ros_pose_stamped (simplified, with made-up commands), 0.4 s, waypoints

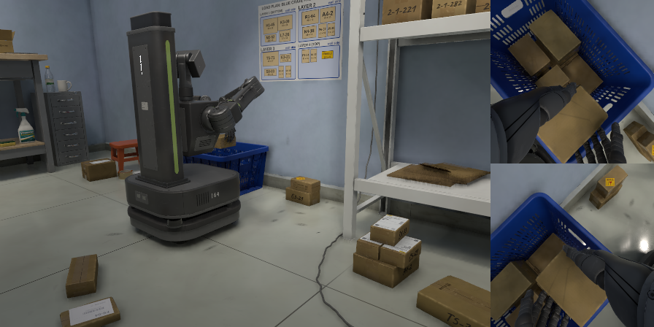R 481 212 382, 11 79 -60, 17 -61 -78, 22, tips 58 74 73, 26 105 95, 5 112 100, -17 106 95, -38 89 83. L 482 226 383, 15 -80 -58, -14 -60 79, 17, tips 50 -79 70, 26 -104 95, 5 -112 100, -17 -108 95, -37 -88 83. Base. Camera -994 -1342 673, 71 67 -22, 68 -73 -3
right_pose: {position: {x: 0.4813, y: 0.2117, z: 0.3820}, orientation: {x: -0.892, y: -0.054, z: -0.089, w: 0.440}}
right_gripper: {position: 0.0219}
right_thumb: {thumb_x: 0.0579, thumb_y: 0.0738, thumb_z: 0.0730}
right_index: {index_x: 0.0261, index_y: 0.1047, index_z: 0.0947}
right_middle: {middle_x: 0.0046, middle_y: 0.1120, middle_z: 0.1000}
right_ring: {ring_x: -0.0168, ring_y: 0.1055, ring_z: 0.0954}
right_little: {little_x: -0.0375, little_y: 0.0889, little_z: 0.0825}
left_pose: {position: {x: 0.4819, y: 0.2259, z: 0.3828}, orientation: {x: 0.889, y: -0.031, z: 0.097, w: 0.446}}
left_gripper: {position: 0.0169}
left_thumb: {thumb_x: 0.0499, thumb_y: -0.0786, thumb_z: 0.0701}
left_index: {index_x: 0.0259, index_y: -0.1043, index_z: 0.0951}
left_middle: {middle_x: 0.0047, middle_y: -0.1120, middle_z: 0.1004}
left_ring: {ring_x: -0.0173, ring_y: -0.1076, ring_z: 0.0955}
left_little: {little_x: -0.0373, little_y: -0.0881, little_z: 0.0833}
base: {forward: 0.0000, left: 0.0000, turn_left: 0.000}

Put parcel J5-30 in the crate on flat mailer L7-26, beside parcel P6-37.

right_pose: {position: {x: 0.4803, y: 0.2228, z: 0.3834}, orientation: {x: -0.886, y: -0.045, z: -0.096, w: 0.452}}
right_gripper: {position: 0.0066}
right_thumb: {thumb_x: 0.0581, thumb_y: 0.0741, thumb_z: 0.0731}
right_index: {index_x: 0.0252, index_y: 0.0989, index_z: 0.0983}
right_middle: {middle_x: 0.0046, middle_y: 0.1066, middle_z: 0.1032}
right_ring: {ring_x: -0.0152, ring_y: 0.0994, ring_z: 0.0988}
right_little: {little_x: -0.0366, little_y: 0.0860, little_z: 0.0842}
left_pose: {position: {x: 0.4809, y: 0.2269, z: 0.3836}, orientation: {x: 0.886, y: -0.039, z: 0.092, w: 0.454}}
left_gripper: {position: 0.0023}
left_thumb: {thumb_x: 0.0499, thumb_y: -0.0786, thumb_z: 0.0700}
left_index: {index_x: 0.0243, index_y: -0.0975, index_z: 0.0988}
left_middle: {middle_x: 0.0040, middle_y: -0.1041, middle_z: 0.1049}
left_ring: {ring_x: -0.0173, ring_y: -0.1104, ring_z: 0.0929}
left_little: {little_x: -0.0358, little_y: -0.0837, little_z: 0.0858}
